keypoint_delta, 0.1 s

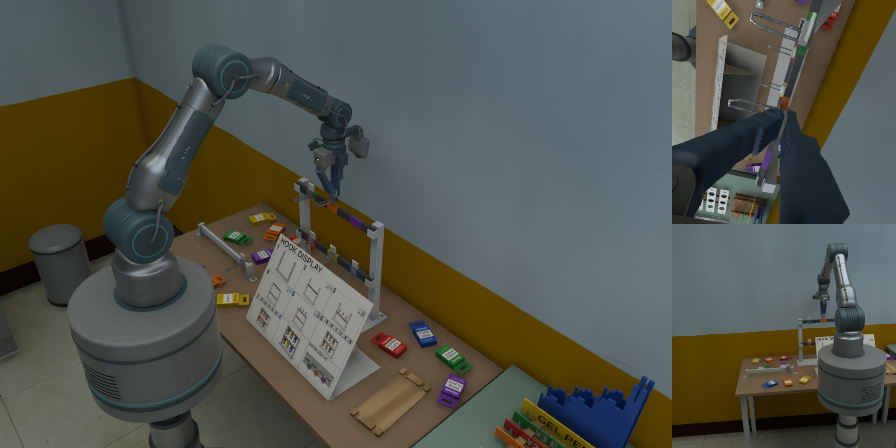R 0 841 1468, 1 100 0, 76 0 65, 3. Base. Camera 1240, 0 55 84, 100 -1 0

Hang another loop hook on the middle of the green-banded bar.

R499503497505501507499500501 B500500500
